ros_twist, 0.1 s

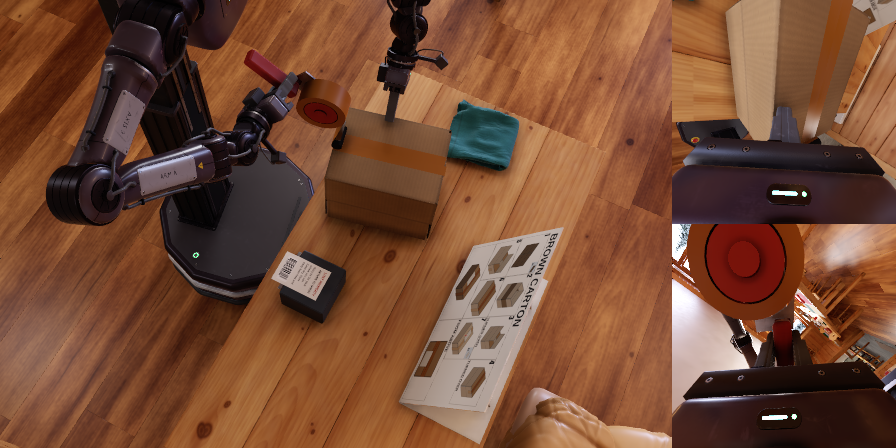R 239 -64 366, 16 97 -18, -69 -2 -73, 22. L 452 16 213, 2 -59 -80, 3 -80 59, 0. Base. Camera 593 -910 1624, -12 40 -91, 96 28 0

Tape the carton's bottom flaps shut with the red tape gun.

right_twist: {linear: {x: -0.013, y: -0.003, z: 0.000}, angular: {x: 0.00, y: 0.00, z: 0.00}}
right_gripper: {position: 0.012}
left_twist: {linear: {x: 0.000, y: 0.000, z: 0.000}, angular: {x: 0.00, y: 0.00, z: 0.00}}
left_gripper: {position: 0.004}
cmd_vel: {linear: {x: 0.000, y: 0.000}, angular: {z: 0.00}}
